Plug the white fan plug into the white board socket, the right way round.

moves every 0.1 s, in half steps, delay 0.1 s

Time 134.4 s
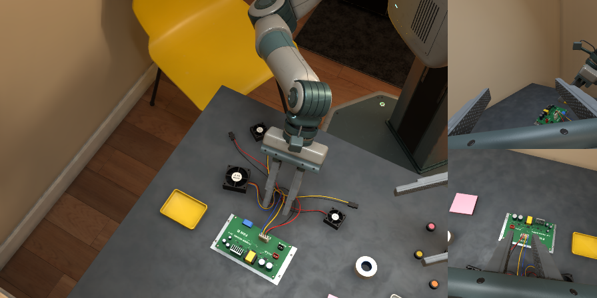C559 R517776374480582447407500536035e516746490 L573735347403507479478496598128e702784376

R553520518497448499500e486542529
R554522519496448498500e486540529
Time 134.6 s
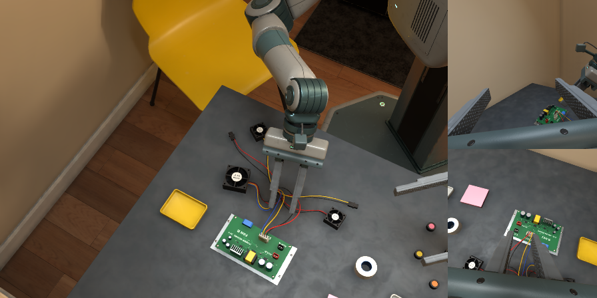C559 R521777375487582445403500523035e514749492 L573735347403507479478496598128e702784376

R554522519496448498500e490538524
R555520521498448497497
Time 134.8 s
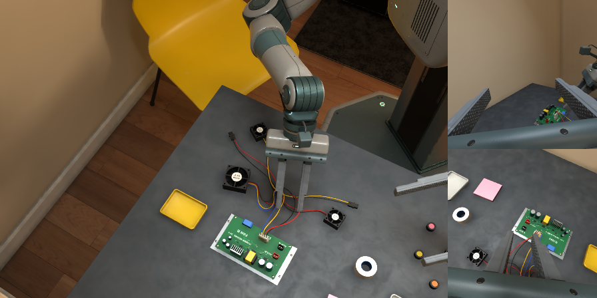C559 R525779377496582443400501509035e513752495 L573735347403507478478496597128e702784376

R555520521499446498497
R555520521499446498500
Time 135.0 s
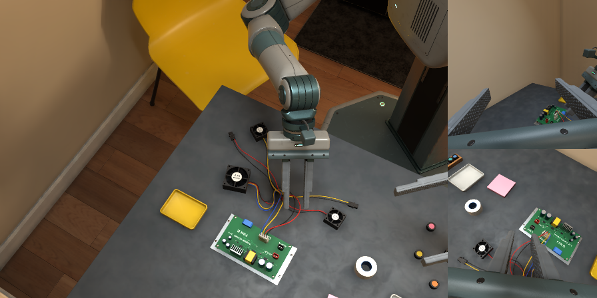C559 R529781378504582442400501494032e512754496 L573735347403507478478496597128e702784376

R554520524497446499500
R554518524496448498500
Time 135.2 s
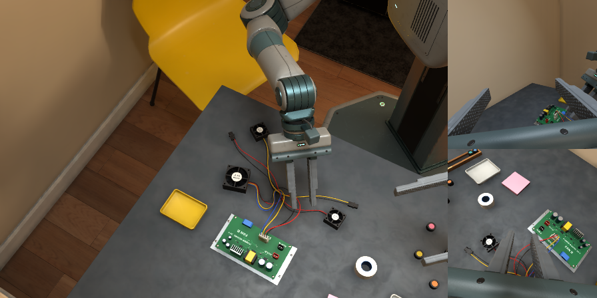C559 R533783379513581443402501479032e512756497 L573735347403507478478496597128e702784376

R556516525496448498500
R556514525498448497500
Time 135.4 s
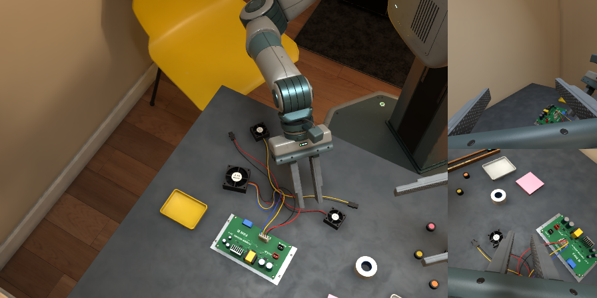C559 R538785381521581445406501466032e512758498 L573735347403507478478496597128e702784376

R557512527499446498500
R557510527497446499497
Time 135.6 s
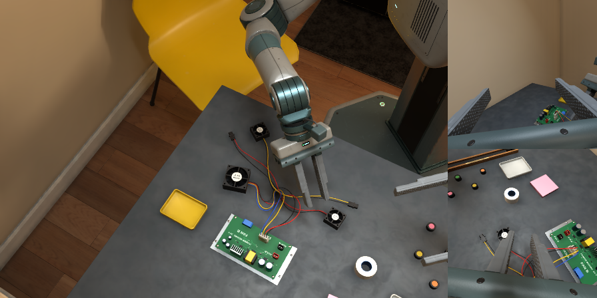C559 R542786383530580448412502452032e512759498 L573735347403507478478496597128e702784376

R557508527497446499500
R555508528497448499500
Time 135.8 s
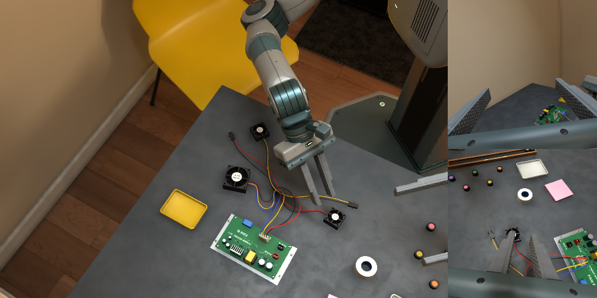C559 R546787385537580453420501440029e513760498 L573735347403507478478496597128e702784376

R553508529499448498500
R555508528499448498500
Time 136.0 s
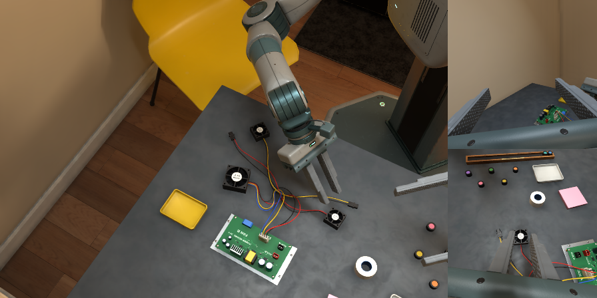C559 R550788387543580458429501429029e514760497 L573735347403507478478496597128e702784376

R553510529499448498500
R552514530497448499497
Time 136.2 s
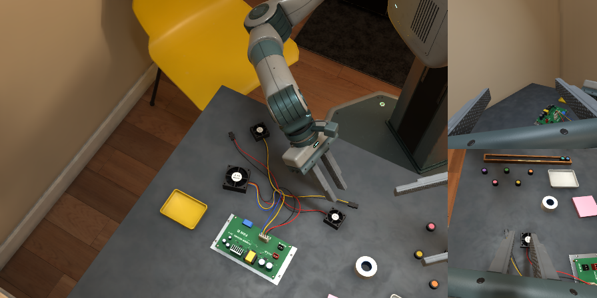C559 R555788389549579464440501420029e516760495 L573735347403507478478496597128e702784376

R542524527497454499500
R533532521497460499500
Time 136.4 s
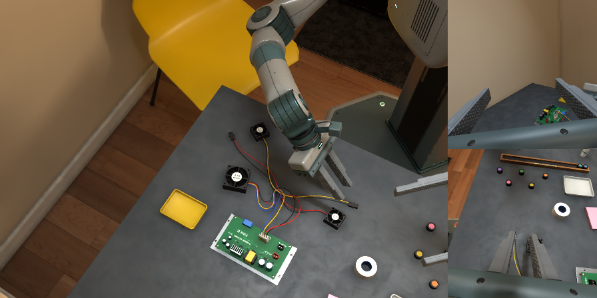C559 R558790391554579471452500412026e517761493 L573735347403507478478496597128e702784376

R522536514499470498500
R511532509499480498500
